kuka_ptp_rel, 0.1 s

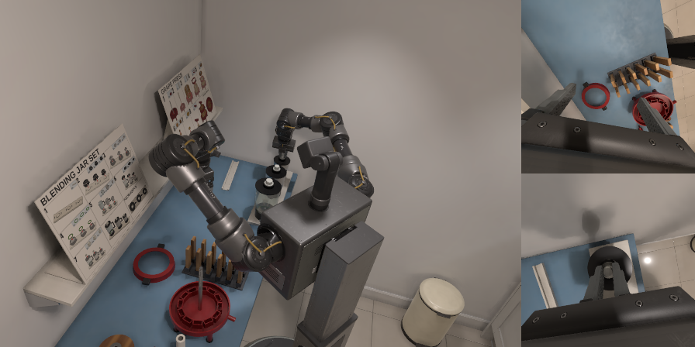R joints 104 36 -124 66 -69 0 -4, 659 -487 158, 20 -29 -94, -83 -56 -1, 16. L joints 134 20 -117 108 -68 37 -98, 478 162 342, 0 0 -100, -100 5 0, 110. Torso joints 784. Base. Camera -523 870 1364, 56 -57 -60, -65 -75 10

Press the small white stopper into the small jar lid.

R: PTP_REL {A1 0.44, A2 0.15, A3 0.14, A4 0.58, A5 -0.42, A6 -0.24, A7 0.31}
R: GRIP(30.4)
L: PTP_REL {A1 0.13, A2 0.23, A3 0.12, A4 0.40, A5 0.01, A6 -0.07, A7 0.21}
